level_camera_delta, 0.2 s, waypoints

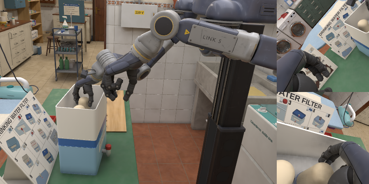R -212 456 994, 0 100 0, -85 0 53, 51, tips 15 14 125, 24 79 126, 6 80 125, -10 42 56, -22 42 51. L -36 270 645, 0 100 1, 97 0 -25, 20, tips 15 -30 124, 24 -65 126, 6 -65 126, -10 -40 66, -21 -39 59. Base. Camera 740, 2 37 93, 100 -6 0

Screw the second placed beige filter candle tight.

R500501501500449500505t500498500i500502500m500501500r500498505l500498504 L500500501500500500501t500500500i500500500m500500500l500500500 B500500500
